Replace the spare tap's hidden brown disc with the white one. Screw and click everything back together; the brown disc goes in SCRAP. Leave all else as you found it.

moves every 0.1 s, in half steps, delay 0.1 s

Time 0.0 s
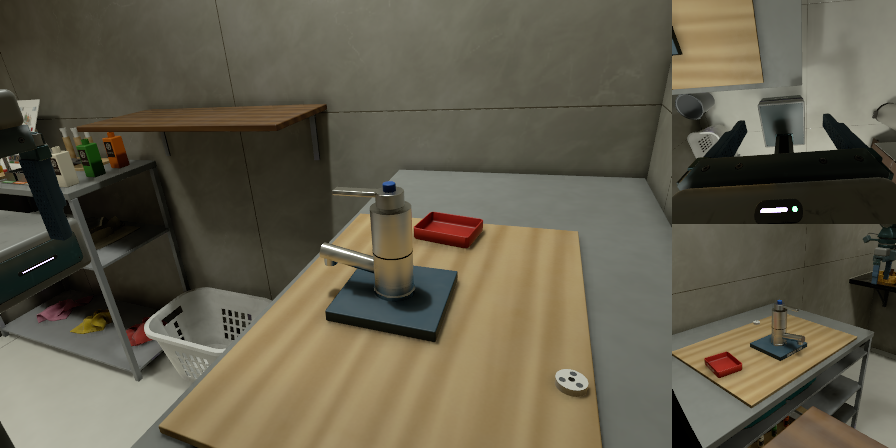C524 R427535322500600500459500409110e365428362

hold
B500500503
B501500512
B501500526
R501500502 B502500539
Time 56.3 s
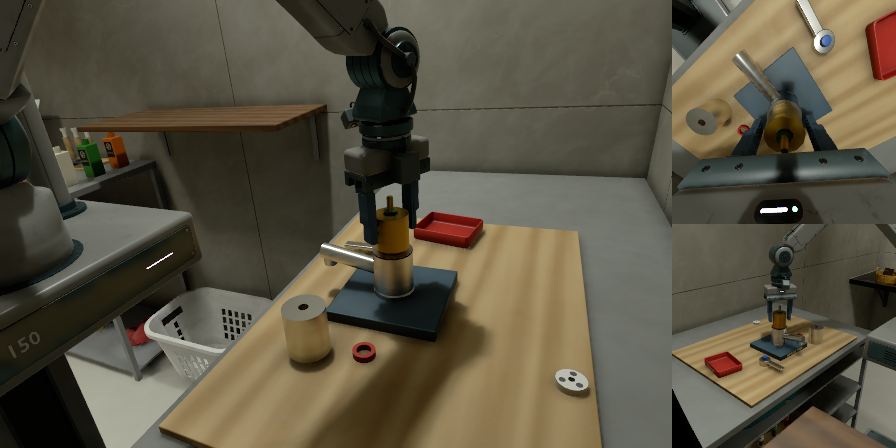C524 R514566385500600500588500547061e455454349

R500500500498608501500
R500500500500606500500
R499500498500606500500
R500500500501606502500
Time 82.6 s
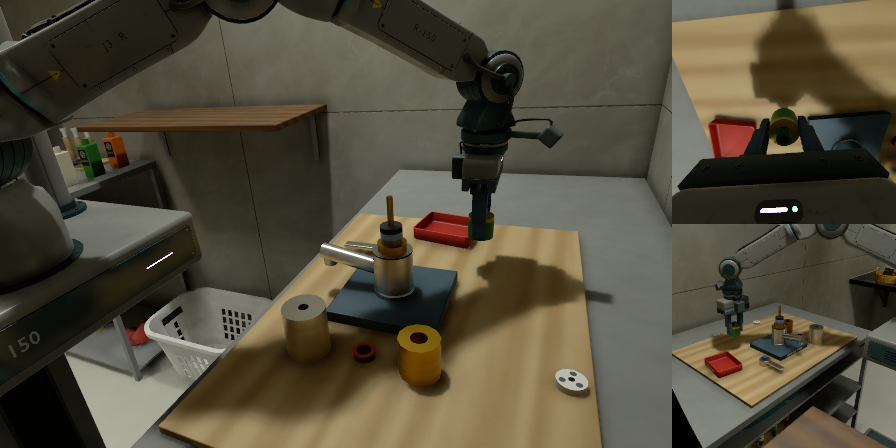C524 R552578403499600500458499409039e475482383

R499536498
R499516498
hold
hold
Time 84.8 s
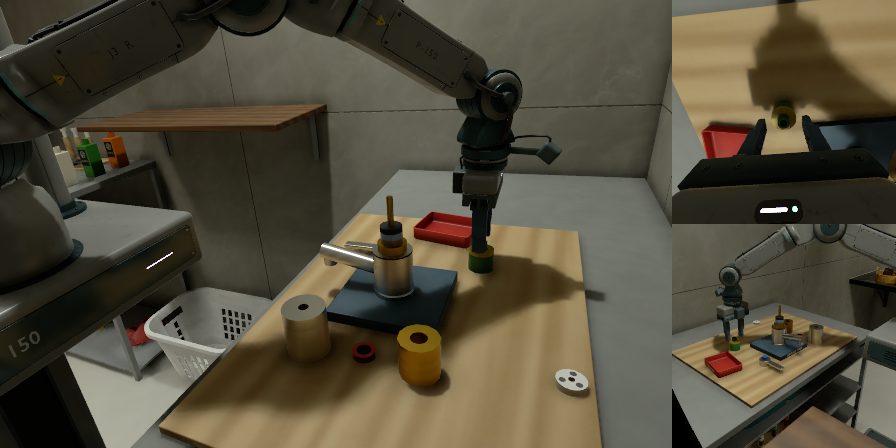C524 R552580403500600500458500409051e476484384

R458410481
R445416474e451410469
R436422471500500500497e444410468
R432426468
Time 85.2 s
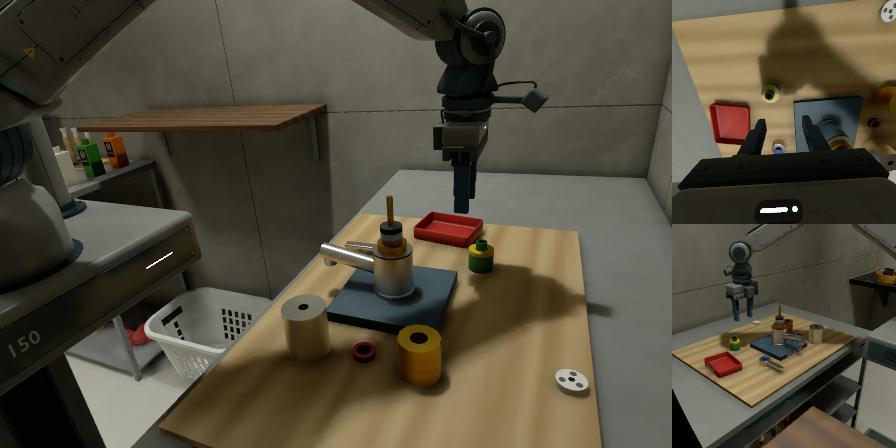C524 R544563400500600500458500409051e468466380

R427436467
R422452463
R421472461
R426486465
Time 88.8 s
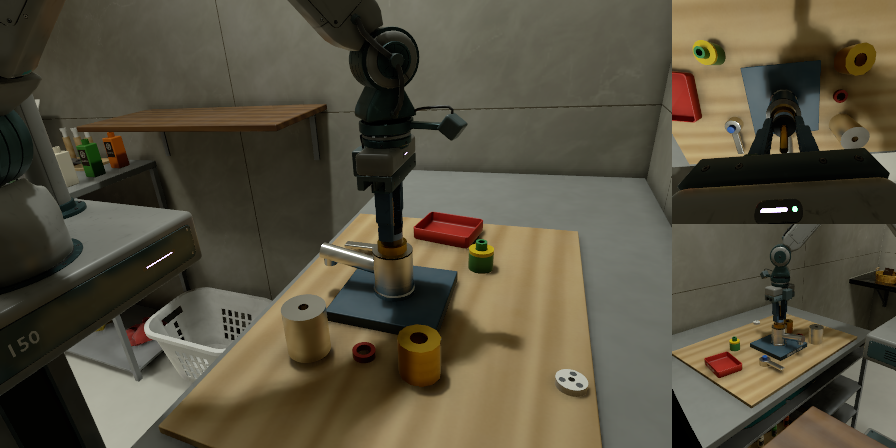C524 R514566385500600500458500409031e452447372

R500468500
R499454498
R501452495
R507458484
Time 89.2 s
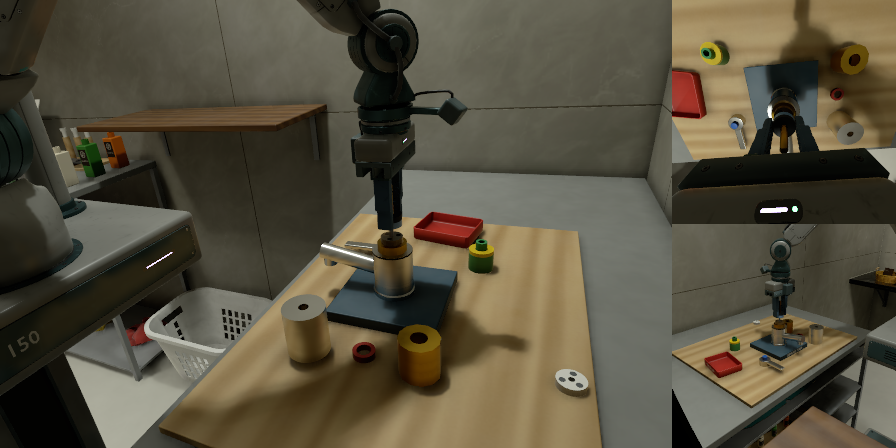C524 R514560385500600500458500409031e449444371

R514472468
R524490443
R536508423
R540524411
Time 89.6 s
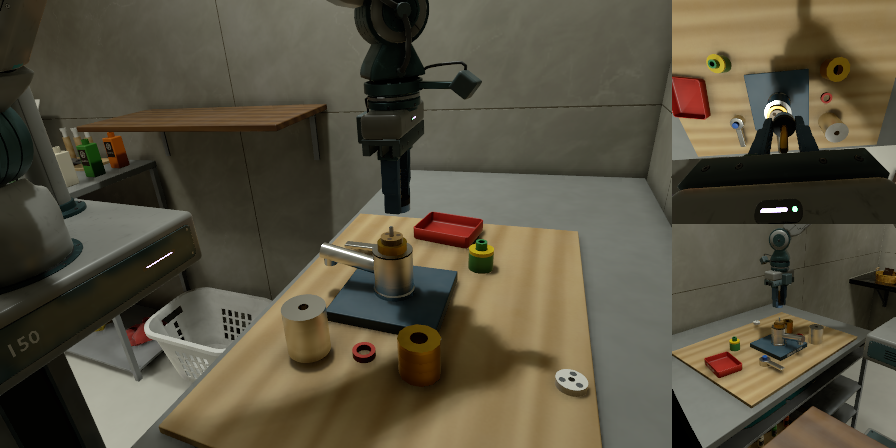C524 R517554378500600500458500409031e447443368

R540532411
R538540415
R537548417
R535554418
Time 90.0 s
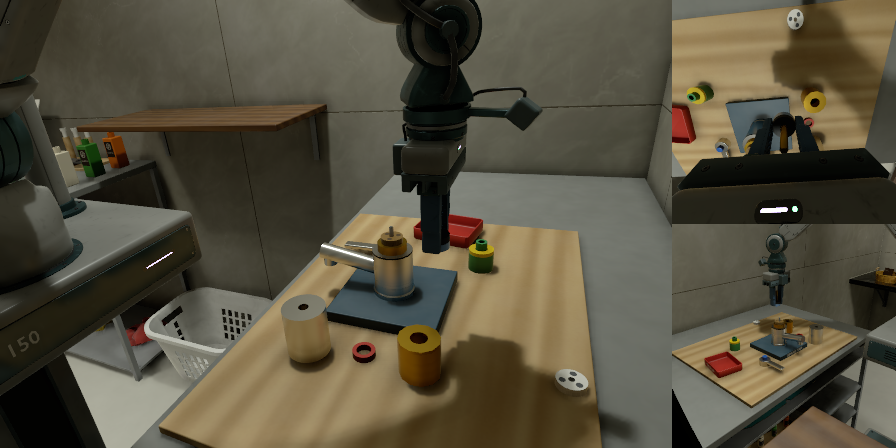C524 R526560359499600500458500409031e454450359

R532558425
R527566440
R520574455
R511576475
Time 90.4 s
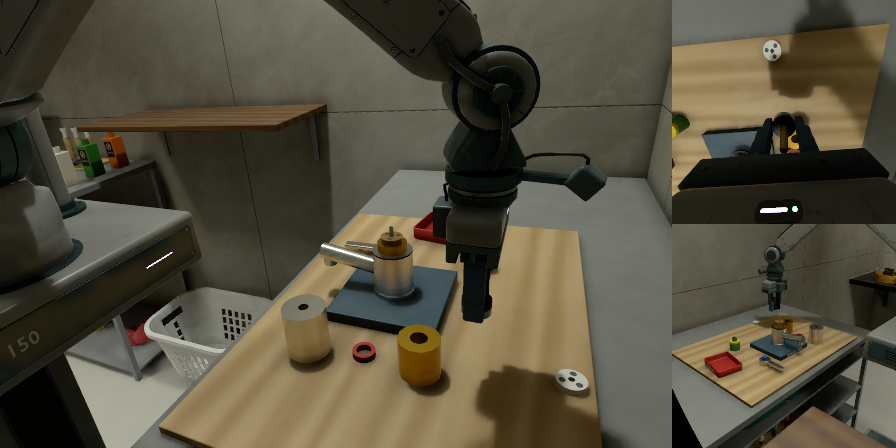C524 R533573344499600500458500409031e463462351

R506570490
R502552499
R500534500502500499500
R498516501
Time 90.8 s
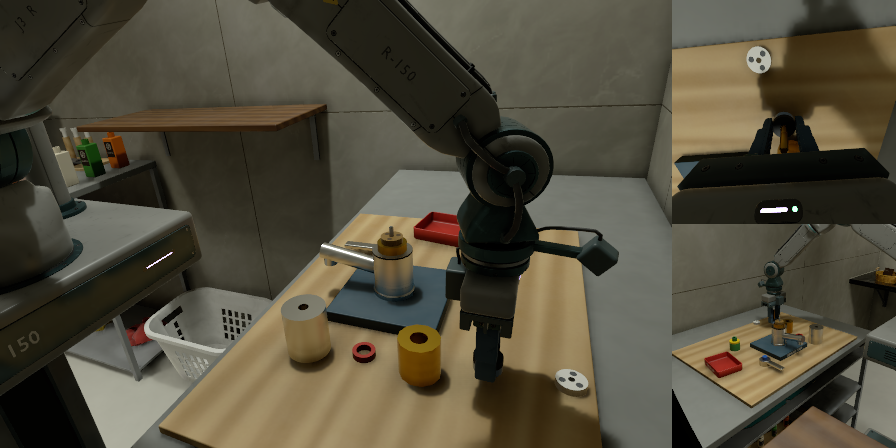C524 R534588340500600500458500409031e469472349

hold
hold
hold
hold
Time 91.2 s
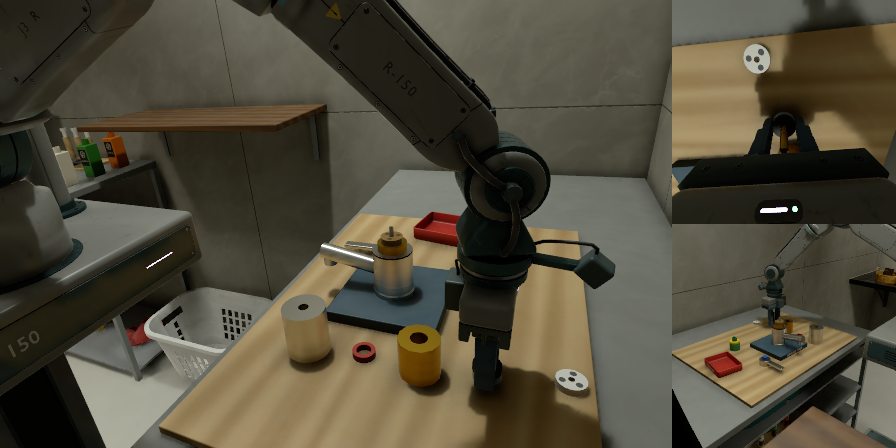C524 R534590340500600500458500409031e469473348

R500506500
R500512500
R500514500
R500510500
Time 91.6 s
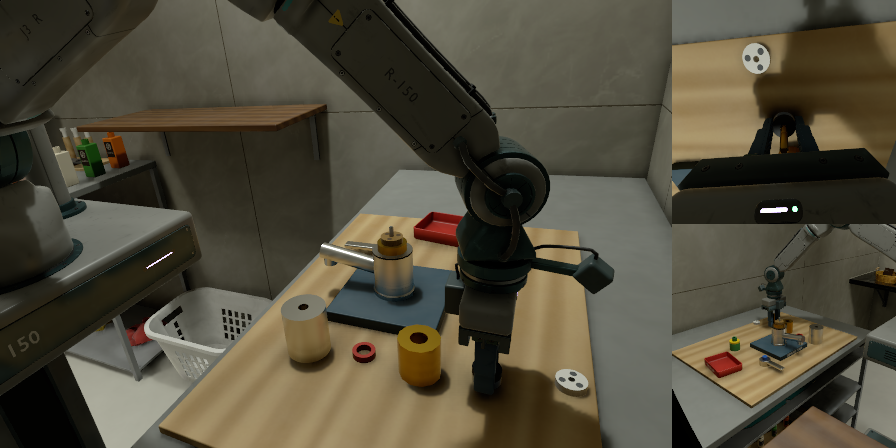C524 R534592340500600500458500409031e470474348

R500506500
hold
hold
R500500500500500500512
hold
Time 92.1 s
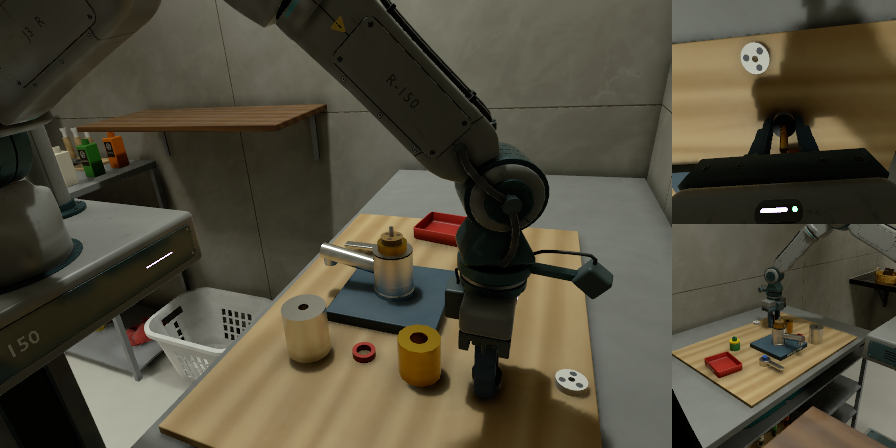C524 R534593340500600500458500409031e470475348

hold
hold
R499492498
R499476498
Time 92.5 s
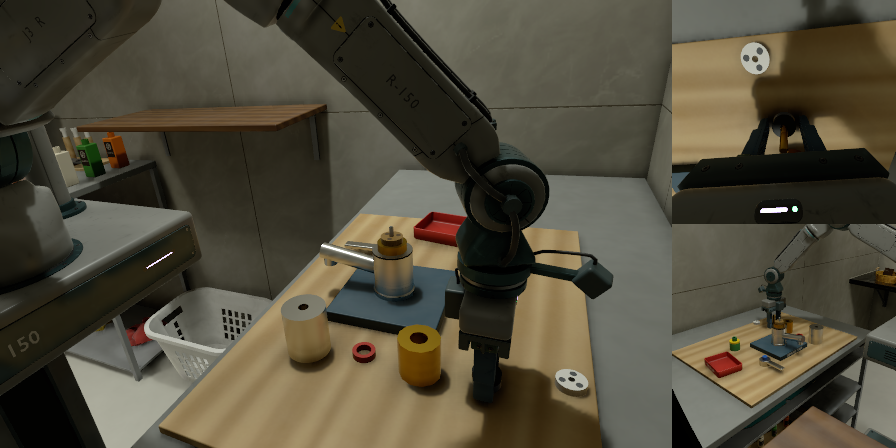C524 R534593340500600500458500409043e470475348

R500454500
R499432503
R494418510
R488418526
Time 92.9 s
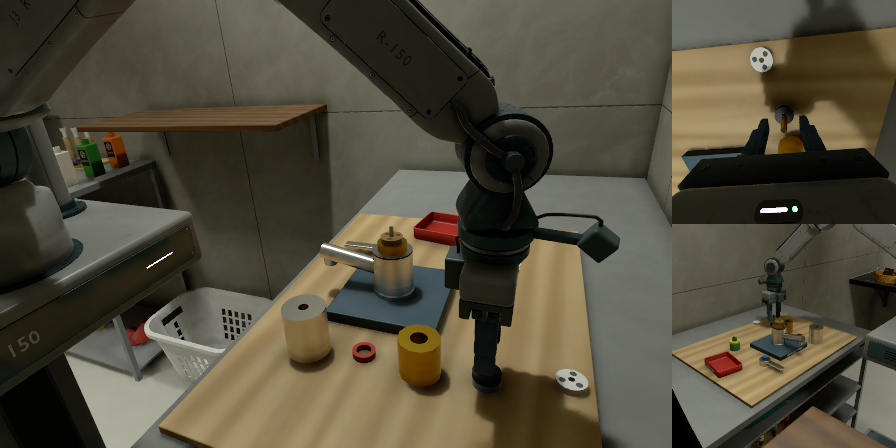C524 R534581341500600500458500409043e467469349

R478428548
R469440570
R463450583
R460458589
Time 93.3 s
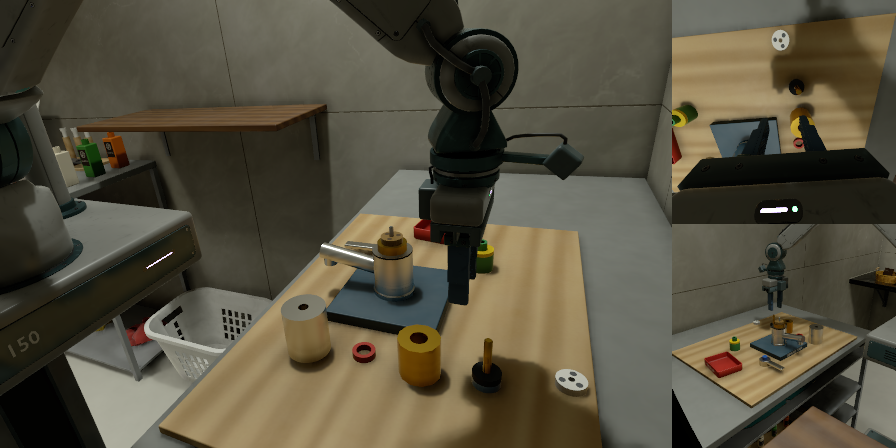C524 R529566352500600500458500409043e459457355

R459464592500500500505
R458474593
R460484589
R464494580
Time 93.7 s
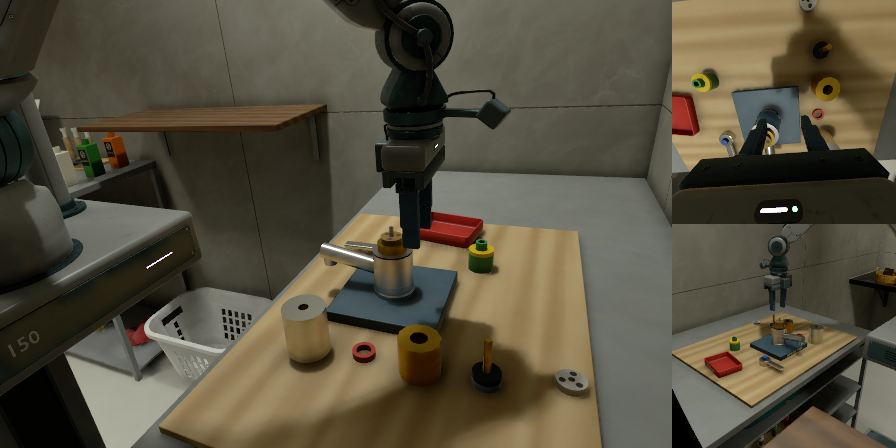C524 R520560372501600500458500409048e452447365

R471498564e487490522
R479500543
R488500523
R496502509
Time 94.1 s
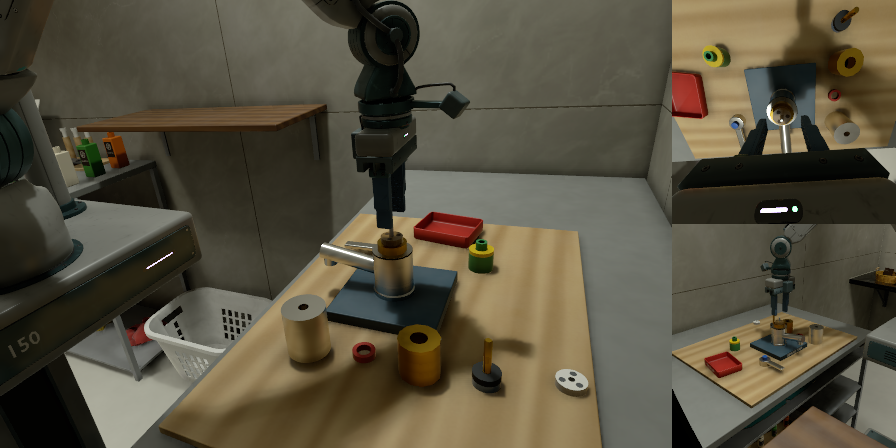C524 R514559385501600500458500409048e448444371

hold
hold
hold
hold
hold
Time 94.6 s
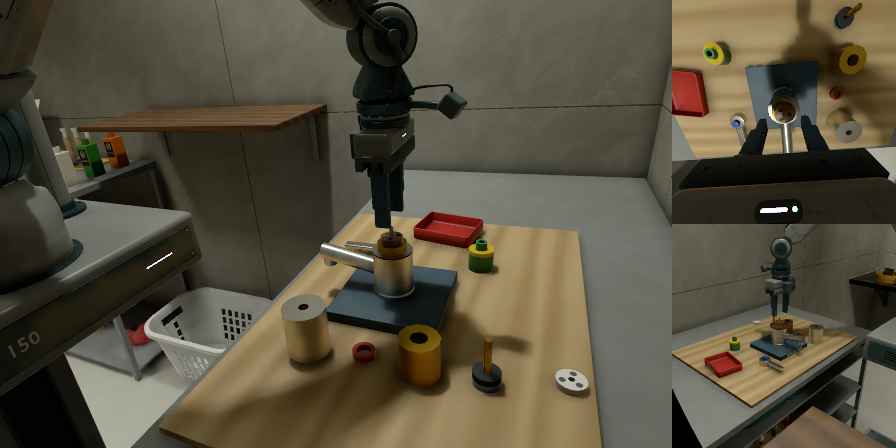C524 R514559385500600500458501409048e448444371

hold
R500512500
R500524500
R500532500
R500530500
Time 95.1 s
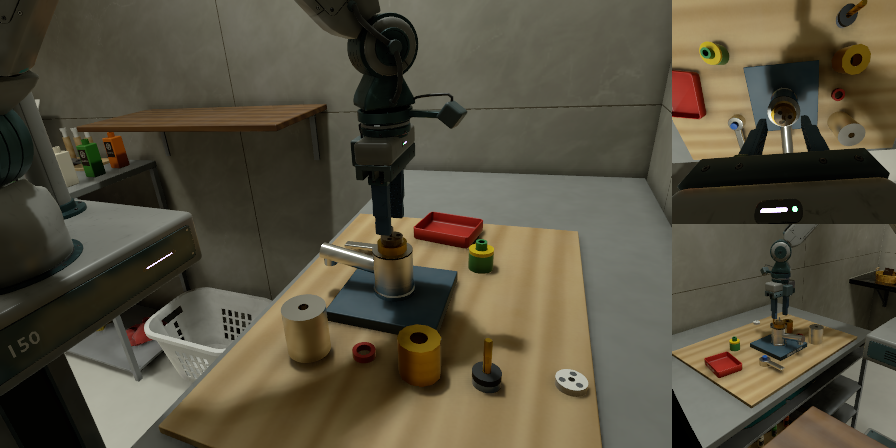C524 R514562385500600500458500409048e450445371

R498526501
R500518500
R500510500
hold
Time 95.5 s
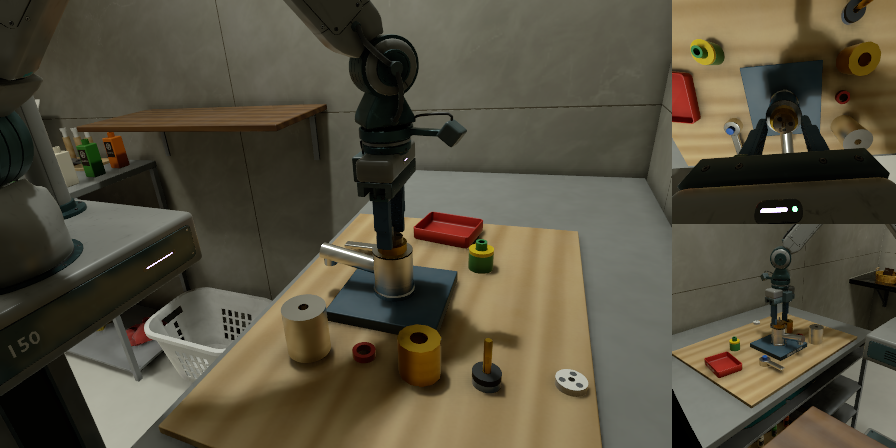C524 R514568385500600500458500409048e452448372

hold
R498500501498500501477
hold
R500500500
